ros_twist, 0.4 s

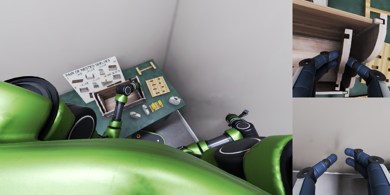R 369 -573 191, 34 -72 -61, -66 -64 39, 16, tips 0 -17 145, 12 16 146, -12 16 146. L 496 196 127, 42 13 -90, 61 -77 17, 15, tips 0 18 146, 12 -14 146, -12 -15 147. Base. Camera 90 13 862, 41 9 -91, 21 -98 0

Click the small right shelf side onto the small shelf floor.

right_twist: {linear: {x: 0.001, y: -0.001, z: -0.001}, angular: {x: 0.00, y: 0.00, z: 0.00}}
right_gripper: {position: 0.016}
right_thumb: {thumb_x: 0.000, thumb_y: 0.000, thumb_z: 0.000}
right_index: {index_x: 0.000, index_y: 0.000, index_z: 0.000}
right_middle: {middle_x: 0.000, middle_y: 0.000, middle_z: 0.000}
left_twist: {linear: {x: -0.049, y: -0.002, z: 0.036}, angular: {x: 0.00, y: 0.00, z: 0.00}}
left_gripper: {position: 0.019}
left_thumb: {thumb_x: 0.000, thumb_y: 0.000, thumb_z: 0.000}
left_index: {index_x: 0.000, index_y: 0.000, index_z: 0.000}
left_middle: {middle_x: 0.000, middle_y: 0.000, middle_z: 0.000}
cmd_vel: {linear: {x: 0.000, y: 0.000}, angular: {z: 0.000}}
